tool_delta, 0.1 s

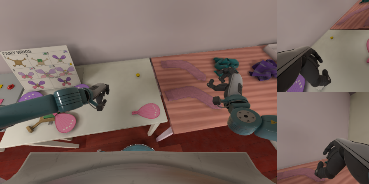R 344 378 300, -20 57 79, 64 -54 55, 17, tips 17 25 106, 17 70 108, 6 44 74. L -165 490 247, 14 99 -1, -13 1 -99, 16, tips 17 -25 106, 17 -69 107, 6 -43 74. Base. Head 0 60. Camera 574, 0 87 50, 100 0 0

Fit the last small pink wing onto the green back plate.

R500500500500500500501t500499500i500500500m500500500 L553496510501499489501t500500500i500500500m500500500 B500500500 E500500
